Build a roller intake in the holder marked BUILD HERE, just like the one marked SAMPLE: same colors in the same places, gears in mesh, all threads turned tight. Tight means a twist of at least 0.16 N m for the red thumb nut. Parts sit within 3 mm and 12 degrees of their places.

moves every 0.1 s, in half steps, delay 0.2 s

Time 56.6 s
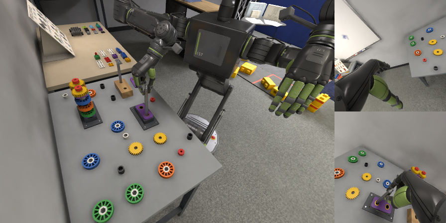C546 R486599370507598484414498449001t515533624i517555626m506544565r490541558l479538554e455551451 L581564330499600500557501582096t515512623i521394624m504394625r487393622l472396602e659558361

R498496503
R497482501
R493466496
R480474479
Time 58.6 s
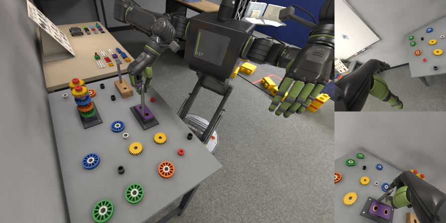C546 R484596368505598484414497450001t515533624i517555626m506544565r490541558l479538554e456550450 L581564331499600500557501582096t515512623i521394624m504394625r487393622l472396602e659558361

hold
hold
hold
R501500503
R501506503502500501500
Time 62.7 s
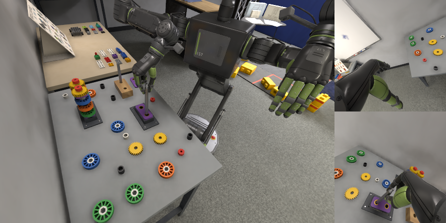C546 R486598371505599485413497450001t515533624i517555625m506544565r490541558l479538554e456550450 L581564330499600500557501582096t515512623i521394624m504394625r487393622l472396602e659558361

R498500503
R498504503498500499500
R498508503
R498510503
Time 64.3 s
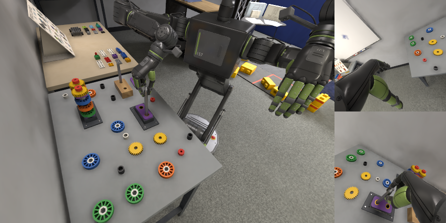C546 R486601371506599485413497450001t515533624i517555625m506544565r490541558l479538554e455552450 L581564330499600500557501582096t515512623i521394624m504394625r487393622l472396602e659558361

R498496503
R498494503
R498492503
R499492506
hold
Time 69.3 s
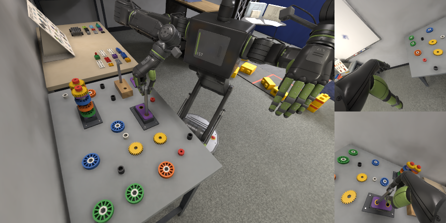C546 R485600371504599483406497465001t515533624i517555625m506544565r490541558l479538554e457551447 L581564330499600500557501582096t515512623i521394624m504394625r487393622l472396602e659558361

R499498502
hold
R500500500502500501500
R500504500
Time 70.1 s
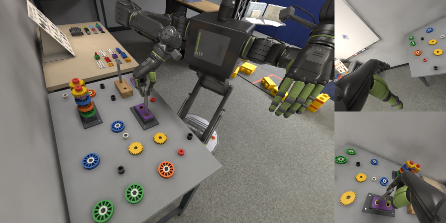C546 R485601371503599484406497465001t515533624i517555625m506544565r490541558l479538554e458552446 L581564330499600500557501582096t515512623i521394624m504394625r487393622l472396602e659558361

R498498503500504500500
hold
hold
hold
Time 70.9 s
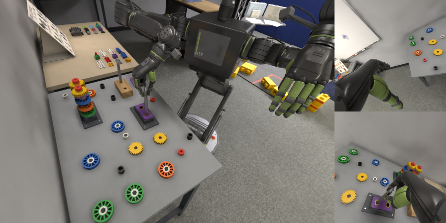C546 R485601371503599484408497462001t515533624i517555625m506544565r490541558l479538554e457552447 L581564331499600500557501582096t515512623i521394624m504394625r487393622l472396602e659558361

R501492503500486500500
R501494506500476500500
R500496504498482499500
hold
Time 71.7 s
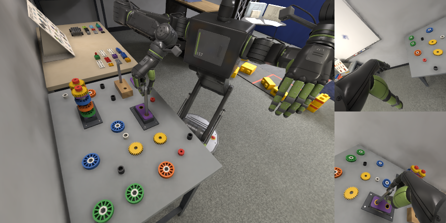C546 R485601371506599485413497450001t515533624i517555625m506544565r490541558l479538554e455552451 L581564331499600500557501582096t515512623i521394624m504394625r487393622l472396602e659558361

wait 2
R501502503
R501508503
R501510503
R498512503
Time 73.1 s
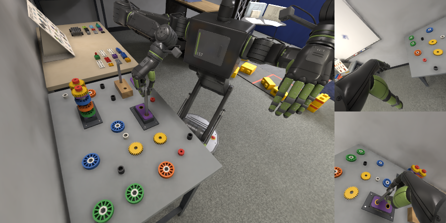C546 R485602371506599485413497451001t515533624i517555625m506544565r490541558l479538554e455553450 L581564330499600500557501582096t515512623i521394624m504394625r487393622l472396602e659558361

R499492502499492502500
R501494503499482502500
R501496503500476500500
R498496503500478500500
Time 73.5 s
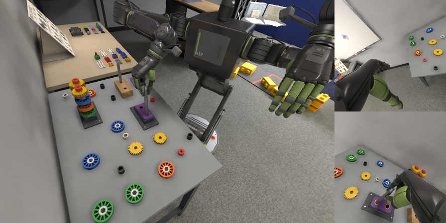C546 R485601371506599484414497449001t515533624i517555625m506544565r490541558l479538554e454553451 L581564330499600500557501582096t515512623i521394624m504394625r487393622l472396602e659558361

R498498503500486500500
R501498503
hold
hold
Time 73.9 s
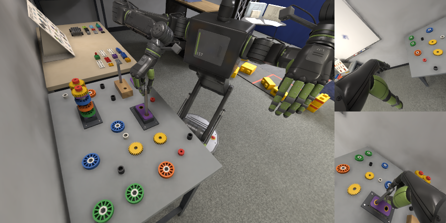C546 R485600371508599486423497437001t515533624i517555625m506544565r490541558l479538554e452554455 L581564331499600500557501582096t515512623i521394624m504394625r487393622l472396602e659558361

hold
R498500503
R499502502
R499504502
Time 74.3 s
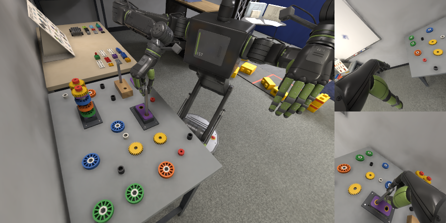C546 R486600371508599486423497436001t515533624i517555625m506544565r490541558l479538554e452554455 L581564330499600500557501582096t515512623i521394624m504394625r487393622l472396602e659558361

R499506502500502500500
R498508503500510500500
R500506504498518499500
R500510504500522500500
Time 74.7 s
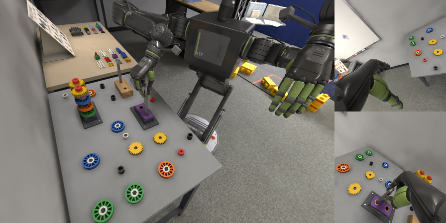C546 R485602371508599486422497437001t515533624i517555625m506544565r490541558l479538554e452554454 L581564331499600500557501582096t515512623i521394624m504394625r487393622l472396602e659558361

R499498502502492501500
hold
hold
hold
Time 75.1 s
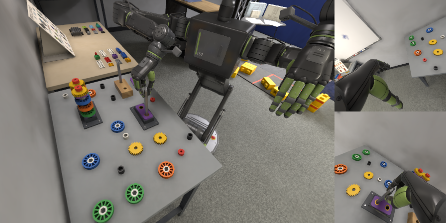C546 R485602370507599486420497440001t514533624i517555625m506544565r490541558l479538554e453554453 L582564330499600500557501582096t515512623i521394624m504394625r487393622l472396602e659558361

hold
hold
R499494502
R499492502498502499500
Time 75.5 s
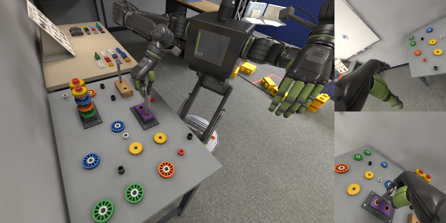C546 R485602371507599486421497439001t514533624i517555625m506544565r490541558l479538554e453554454 L581564331499600500557501582096t515512623i521394624m504394625r487393622l472396602e659558361

R500492504498516499500
R500494504498526499500
R501496503500520500500
hold
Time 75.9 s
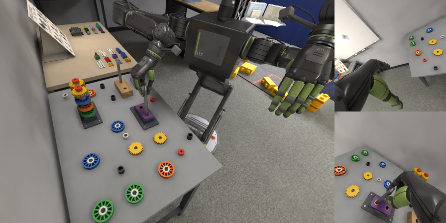C546 R485601371507599484416497445001t514533624i517555625m506544565r490541558l479538554e453554453 L581564331499600500557501582096t515512623i521394624m504394625r487393622l472396602e659558361

hold
hold
hold
R500500504
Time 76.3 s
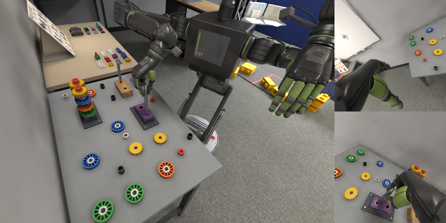C546 R485601371505599484413497451001t514533624i517555625m506544565r490541558l479538554e455553450 L581564330499600500557501582096t515512623i521394624m504394625r487393622l472396602e659558361

R500504504
R498508503
R499508502
R501508503
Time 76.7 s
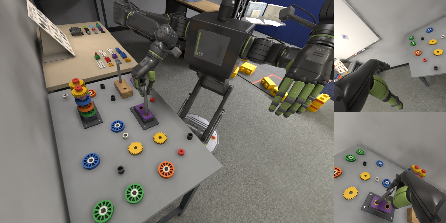C546 R485602371505599484413497451001t514533624i517555625m506544565r490541558l479538554e454553451 L581564331499600500557501582096t515512623i521394624m504394625r487393622l472396602e659558361

R501512503
R499498502
R498496503
hold
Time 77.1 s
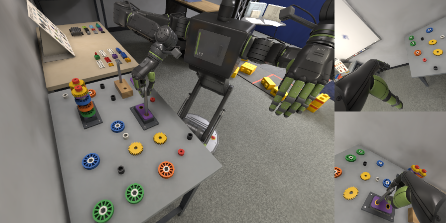C546 R485603371505599484413497451001t515533624i517555625m506544565r490541558l479538554e454554450 L582564331499600500557501582096t515512623i521394624m504394625r487393622l472396602e659558361

hold
hold
R501496503
hold
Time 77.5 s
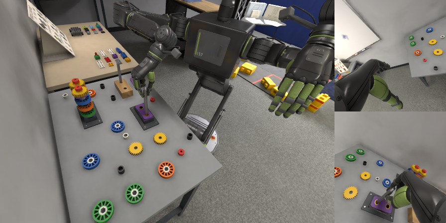C546 R485602371505599484413497451001t515533624i517555625m506544565r490541558l479538554e454554451 L581564330499600500557501582096t515512623i521394624m504394625r487393622l472396602e659558361

R499494502
R499492502
R501492503
hold
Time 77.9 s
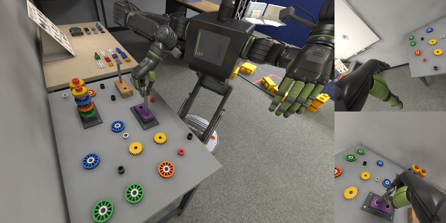C546 R485602371505599484413497451001t515533624i517555625m506544565r490541558l479538554e454554451 L581564330499600500557501582096t515512623i521394624m504394625r487393622l472396602e659558361

hold
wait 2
R499502502501500498500
R498504503
R500506504
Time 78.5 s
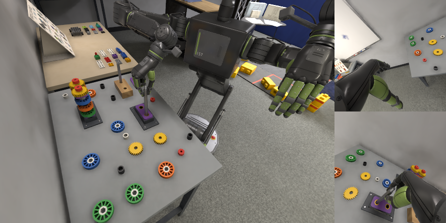C546 R485601371506599484413497451001t514533624i517555625m506544565r490541558l479538554e454553451 L581564331499600500557501582096t515512623i521394624m504394625r487393622l472396602e659558361

R501508503
R499510502
R499512502
R501498503
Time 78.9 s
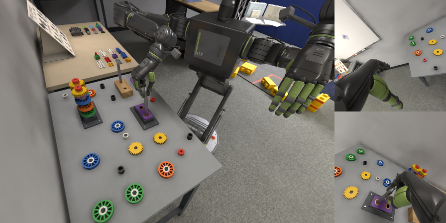C546 R485603371506599484413498451001t515533624i517555625m506544565r490541558l479538554e454554450 L581564331499600500557501582096t515512623i521394624m504394625r487393622l472396602e659558361

R501496503
hold
R498498503
hold
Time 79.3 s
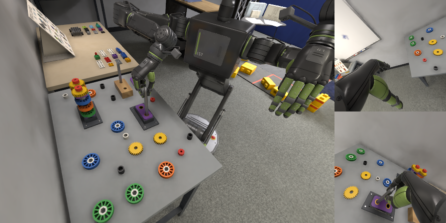C546 R485603371506599485413498451001t514533624i517555625m506544565r490541558l479538554e454554450 L581564330499600500557501582096t515512623i521394624m504394625r487393622l472396602e659558361

hold
R501496503
R499494502
R499492502
R498494503499500502500
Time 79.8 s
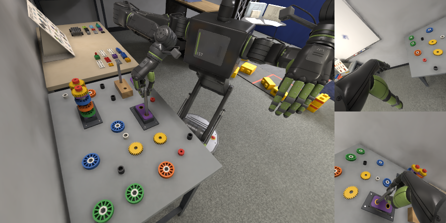C546 R485603371506599485413498451001t514533624i517555626m506544565r490541558l479538554e454554450 L581564331499600500557501582096t515512623i521394624m504394625r487393622l472396602e659558361

hold
R500498504
hold
hold
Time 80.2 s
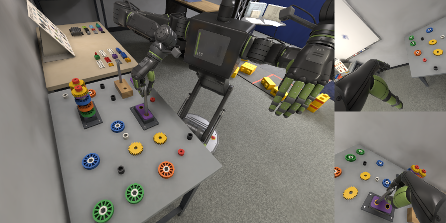C546 R485602371505599485413497451001t514533624i517555626m506544565r490541558l479538554e454554451 L581564331499600500557501582096t515512623i521394624m504394625r487393622l472396602e659558361

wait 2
R499498502
R499502502
R499508502
R501510503
R501512503
R499498502
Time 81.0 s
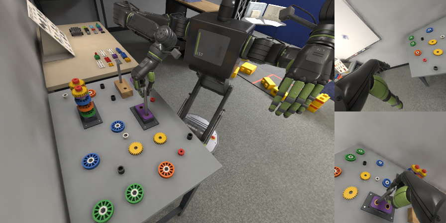C546 R485603371505599484413497451001t515533624i517555625m506544565r490541558l479538554e454554450 L581564331499600500557501582096t515512623i521394624m504394625r487393622l472396602e659558361

hold
hold
R500498504
hold
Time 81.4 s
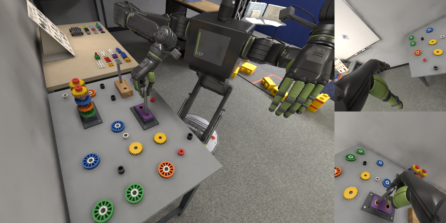C546 R485603370505599485413497451001t515533624i517555625m506544565r490541558l479538554e454554450 L581564330499600500557501582096t515512623i521394624m504394625r487393622l472396602e659558361

hold
R499476502
R496456500
R480462490
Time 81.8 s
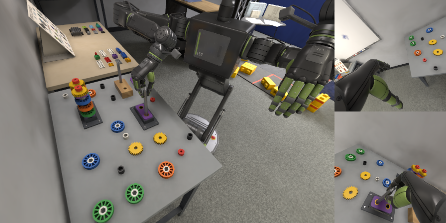C546 R485603371505599485413497451001t515533624i517555625m506544565r490541558l479538554e454554450 L581564331499600500557501582096t515512623i521394624m504394625r487393622l472396602e659558361

R463482480
R451494472498500499500
R451502472
R462502481
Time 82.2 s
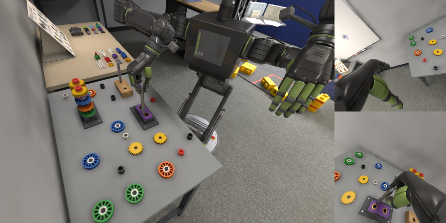C546 R481596368505599485413497451001t515533624i517555625m506544565r490541558l479538554e455552451 L581564331499600500557501582096t515512623i521394624m504394625r487393622l472396602e659558361

R479500492
R492498498
hold
hold
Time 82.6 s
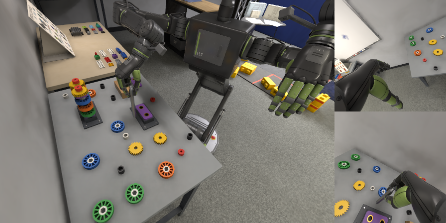C546 R473597363506599484413497450001t515533624i517555625m506544565r490541558l479538554e454553451 L581564330499600500557501582096t515512623i521394624m504394625r487393622l472396602e659558361

hold
R516498512499500502500
R533498523501502503500
R547500531500502504500
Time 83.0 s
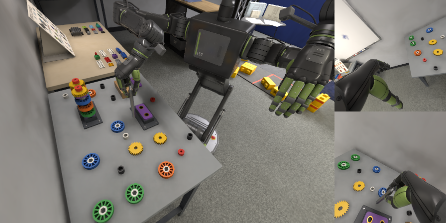C546 R472597363506599484413497451001t515533624i517555625m506544565r490541558l479538554e454554451 L581564331499600500557501582096t515512623i521394624m504394625r487393622l472396602e659558361

R553504535500502504500
R543508529
R528512519501502503500
R513508510
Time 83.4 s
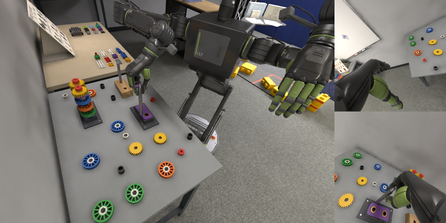C546 R482598368503599484413494452001t515533624i517555625m506544565r490541558l479538554e455552450 L581564331499600500557501582096t515512623i521394624m504394625r487393622l472396602e659558361

R504502505
hold
hold
hold
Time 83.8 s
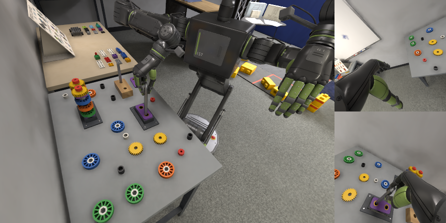C546 R486600371501599484412493452001t515533624i517555625m506544565r490541558l479538554e456552449 L581564330499600500557501582096t515512623i521394624m504394625r487393622l472396602e659558361

R501502503501500498500
R501506503
R499508502
R499508502498498499500
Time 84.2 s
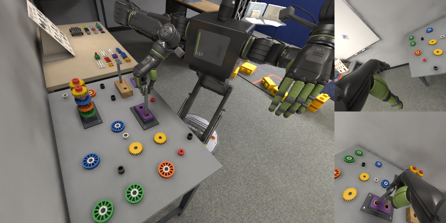C546 R486600371502599485412494452001t515533624i517555625m506544565r490541558l479538554e456552449 L581564331499600500557501582096t515512623i521394624m504394625r487393622l472396602e659558361

R501510503
R500510504
R501508503
R501510503
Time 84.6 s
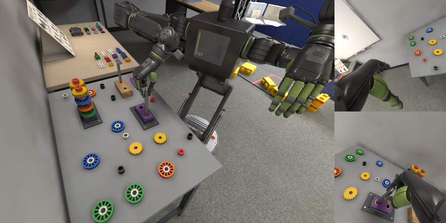C546 R486603371503599484413494452001t515533624i517555625m506544565r490541558l479538554e455554449 L581564331499600500557501582096t515512623i521394624m504394625r487393622l472396602e659558361

R499498502
hold
hold
hold
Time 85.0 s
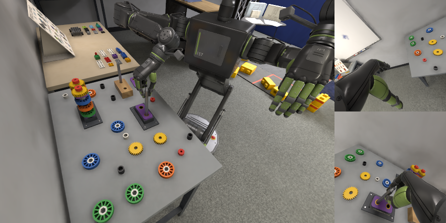C546 R486603371503599484413494452001t515533624i517555626m506544565r490541558l479538554e455554449 L581564331499600500557501582096t515512623i521394624m504394625r487393622l472396602e659558361

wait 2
R500496504
R500494504500502500500
R499492502500514500500
R501494503500526500500
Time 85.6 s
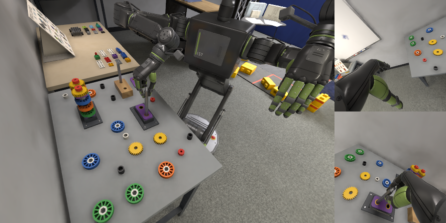C546 R486603371503599484413494452001t515533624i517555626m506544565r490541558l479538554e455554449 L581564331499600500557501582096t515512623i521394624m504394625r487393622l472396602e659558361

R501496503500530500500
R500496504499530502500e523482474
R500496504501532503500e527470475
R500496504502530501500e528468477
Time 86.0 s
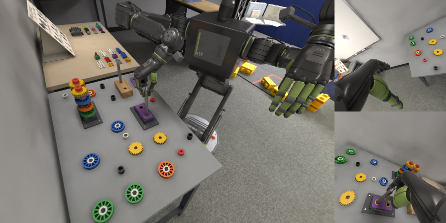C546 R486602371499599484405494469001t515533624i517555626m506544565r490541558l479538554e458553445 L581564330499600500557501582096t515512623i521394624m504394625r487393622l472396602e659558361

R498498503500518500500
R498498503
hold
hold
